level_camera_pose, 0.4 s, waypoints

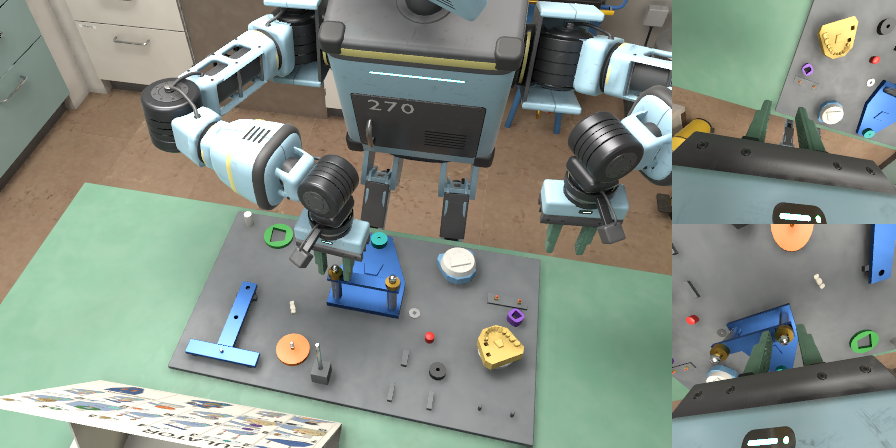R -41 840 594, 0 100 0, -95 0 32, 34. L 323 760 573, 0 100 0, -99 0 14, 34. Base. Camera 1843, -4 77 64, 100 5 0
R490710398500600500405500532034 L581690393500600500401500514034 B500500500

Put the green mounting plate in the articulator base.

R489704399500600500405500532034
